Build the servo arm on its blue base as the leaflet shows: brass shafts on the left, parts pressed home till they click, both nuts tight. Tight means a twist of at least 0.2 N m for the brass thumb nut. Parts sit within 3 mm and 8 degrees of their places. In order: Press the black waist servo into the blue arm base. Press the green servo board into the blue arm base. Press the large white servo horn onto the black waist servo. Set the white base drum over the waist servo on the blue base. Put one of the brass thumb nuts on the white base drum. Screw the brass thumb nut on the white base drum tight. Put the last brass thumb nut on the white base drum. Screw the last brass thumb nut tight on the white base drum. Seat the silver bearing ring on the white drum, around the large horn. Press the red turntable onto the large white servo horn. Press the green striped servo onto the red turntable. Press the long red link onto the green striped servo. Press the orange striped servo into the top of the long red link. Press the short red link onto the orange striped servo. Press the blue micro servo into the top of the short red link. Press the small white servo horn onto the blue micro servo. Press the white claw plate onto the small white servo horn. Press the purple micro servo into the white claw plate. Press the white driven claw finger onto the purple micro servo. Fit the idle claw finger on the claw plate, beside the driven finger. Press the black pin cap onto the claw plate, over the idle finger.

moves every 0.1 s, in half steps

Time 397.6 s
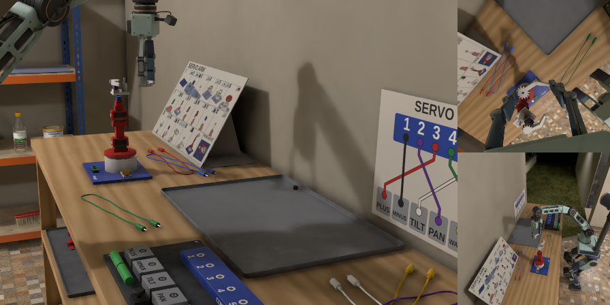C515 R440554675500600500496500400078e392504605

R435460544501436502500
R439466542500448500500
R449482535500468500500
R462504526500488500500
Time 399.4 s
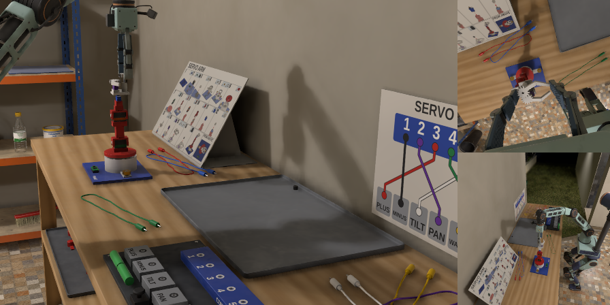C515 R425552685500600500535500406078e388504609

R500510500
R500508500
R500508500
R500510500
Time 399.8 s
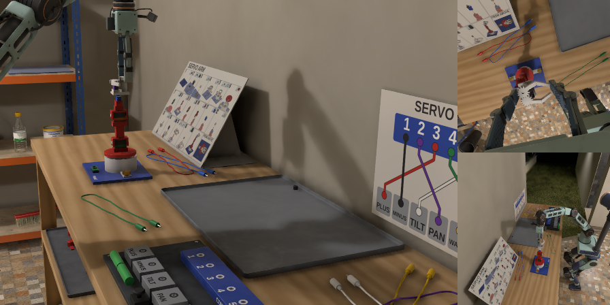C515 R425554685500600500535500406078e388504608

R500510500
R500510500
R500506500
hold
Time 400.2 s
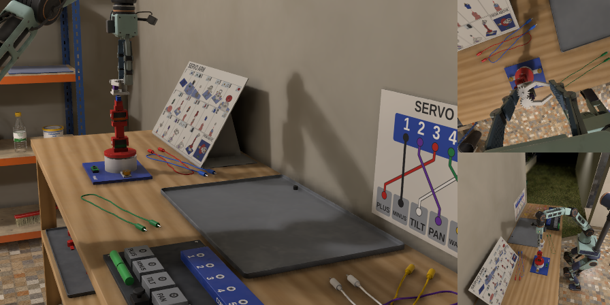C515 R425556685500600500535500406078e388503608

hold
R500502500500500500511
hold
R500500500
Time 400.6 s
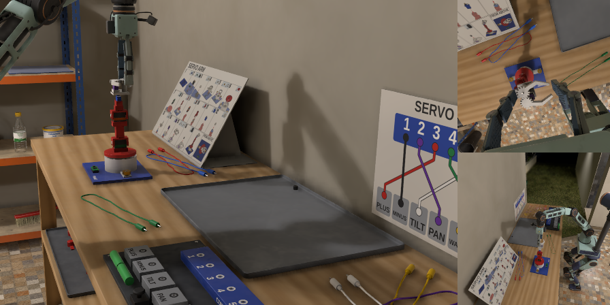C515 R425556685500600500535500406089e388503608

hold
R502488499
R506470498
R527464494501500497500
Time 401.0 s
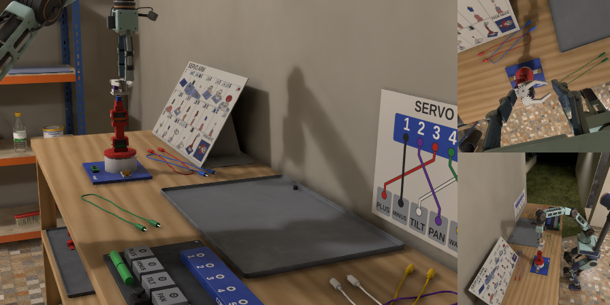C515 R426552685500600500535500406089e388504609

R561480487501502494500
R591504482504504491500
R609524478505504485500
R613536475507504481491
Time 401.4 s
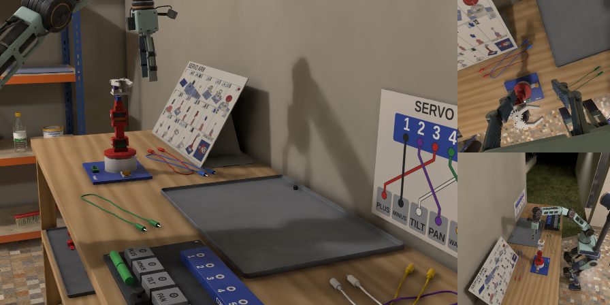C515 R446554681508600503533500406089e393508609

R614544474508506479500
R613548475508508476478
R613550475509506473500
R611550477508506471476
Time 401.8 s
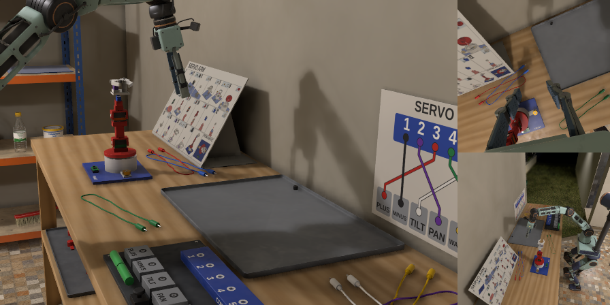C515 R470564676526596507528500404063e398507603

R611554477508508469500
R609558478508508469479
R608556476509508470500
R608558476508508469492
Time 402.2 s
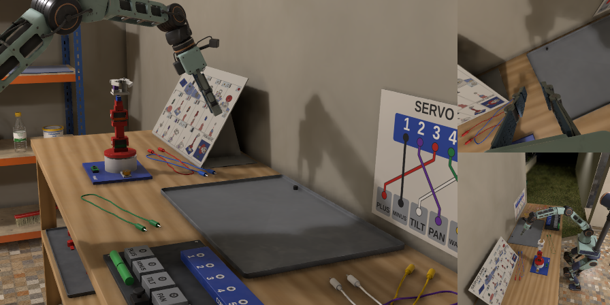C515 R494576671546588510522500402037e401508600

R606562477508508469500
R605562478507506470500
R606564477505506471500
R603564479505506471500
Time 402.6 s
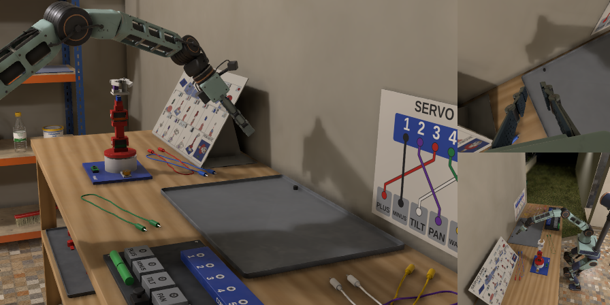C515 R517590666564576510517499401036e407515601

R600566479506506472500
R600568479504506473500
R599570480505506475500
R591568482505504478500
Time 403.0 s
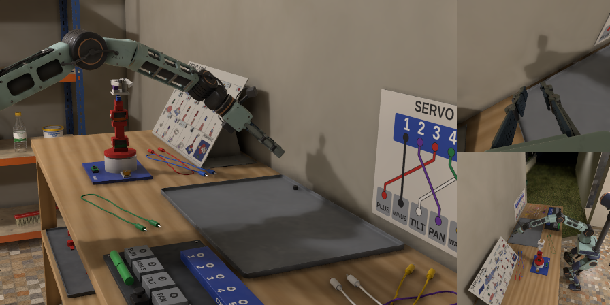C515 R539604661577563509512500401036e414531607

R580566484503504482500
R560558490501502487500
R539548494
R521532496
